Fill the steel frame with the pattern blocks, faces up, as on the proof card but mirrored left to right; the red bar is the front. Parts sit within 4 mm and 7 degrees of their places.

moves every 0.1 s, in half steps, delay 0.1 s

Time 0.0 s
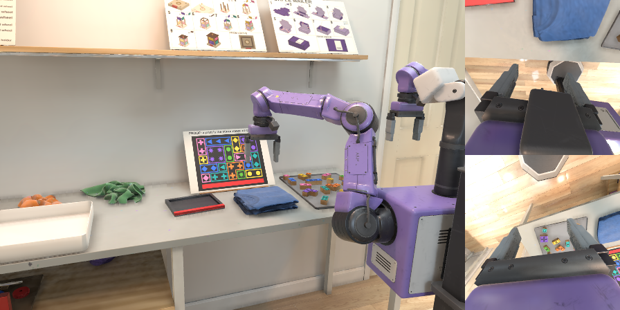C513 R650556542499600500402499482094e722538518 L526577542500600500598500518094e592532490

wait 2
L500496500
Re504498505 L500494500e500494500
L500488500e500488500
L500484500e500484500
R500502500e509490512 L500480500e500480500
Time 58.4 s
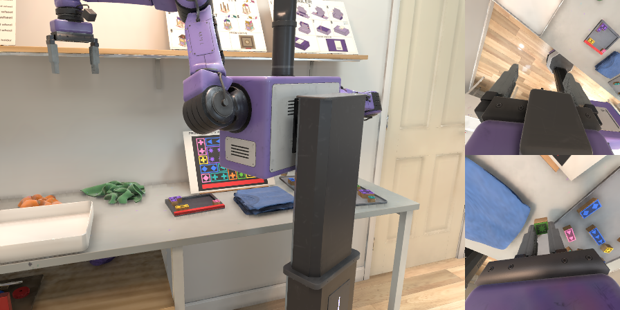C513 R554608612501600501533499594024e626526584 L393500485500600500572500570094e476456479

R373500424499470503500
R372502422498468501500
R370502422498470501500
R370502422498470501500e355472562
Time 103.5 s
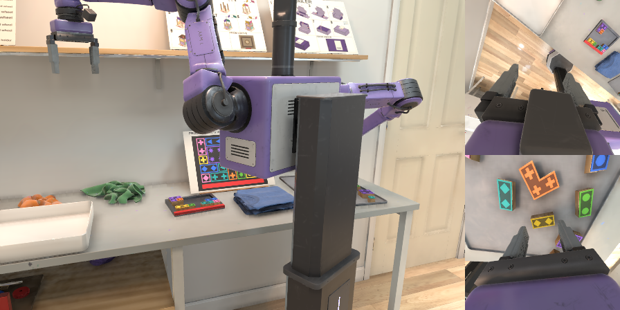C513 R627621607500600500584500555060e647517542 L393500485500600500572500570094e476456479

hold
R500504500
hold
hold
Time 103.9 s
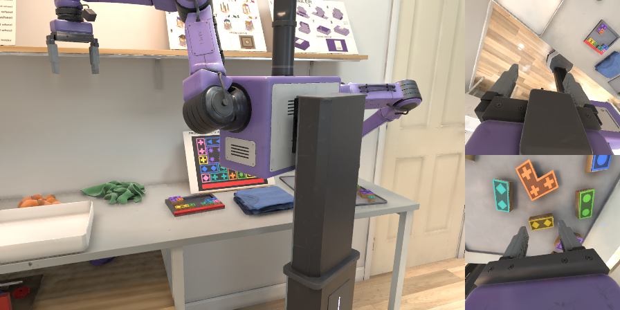C513 R627622608500600500584500555060e647517543 L393500485500600500572500570094e476456479

hold
R501516497
R500532496
R500536496
R499530498
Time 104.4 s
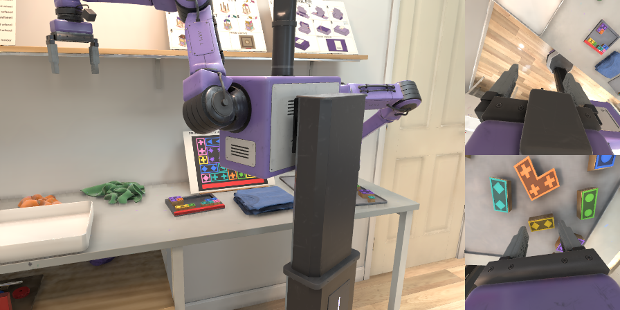C513 R627625607500600500584500555060e647519544 L393500485500600500572500570094e476456479

hold
hold
hold
hold
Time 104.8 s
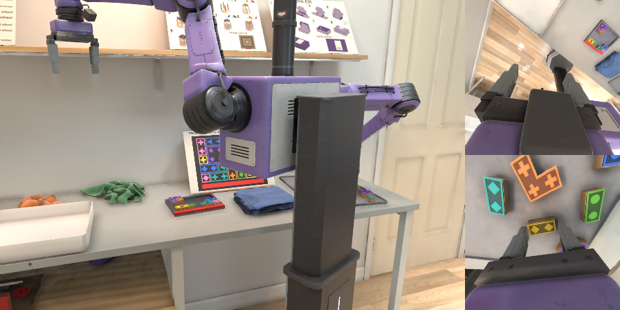C513 R627627607500600500584500555060e647520545 L393500485500600500572500570094e476456479

R500500500500500500493
hold
R500500500500500500493
hold
R500498500500500500493
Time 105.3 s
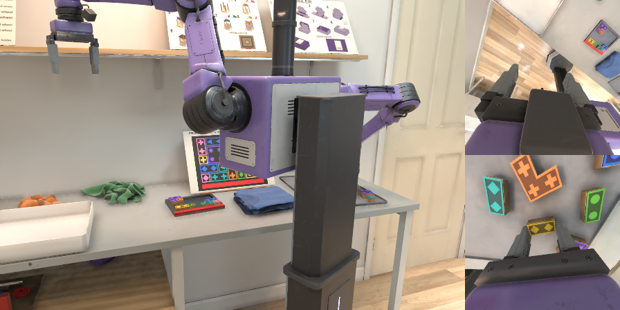C513 R627627607500600500584500555051e647520545 L393500485500600500572500570094e476456479

R500484500
R497464499500498500500
R486440497500496500504
R469424493500492500500
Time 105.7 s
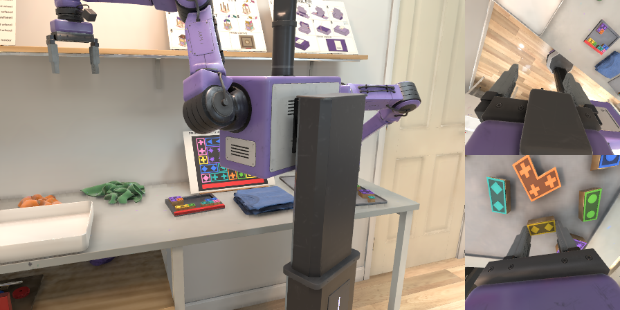C513 R627623607500600500583500555050e647518543 L393500486500600500572500570094e476456479

R439418488500484500500
R410424484500476500500
R382440480500470500500
R362456477498466501500
